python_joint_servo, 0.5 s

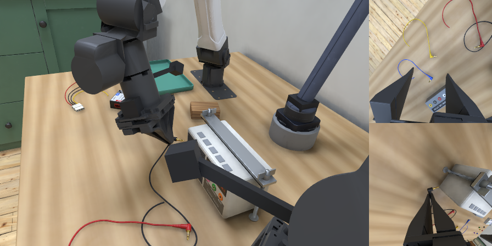R joints 41 26 92 59 68 -10, 285 -26 842, -21 31 -93, -75 56 36, 6. L joints -12 -21 130 50 84 115, 346 301 909, 37 -3 -93, -76 -59 -28, 75. Camera 422 384 1175, -31 -76 -57, -94 35 5
right.servo_j([0.723, 0.460, 1.600, 1.032, 1.191, -0.170])
right.gripper.move(0.006)
left.servo_j([-0.209, -0.359, 2.273, 0.866, 1.463, 2.005])
left.gripper.move(0.075)

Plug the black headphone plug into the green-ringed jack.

right.servo_j([0.736, 0.688, 1.192, 1.210, 1.100, -0.468])
right.gripper.move(0.000)
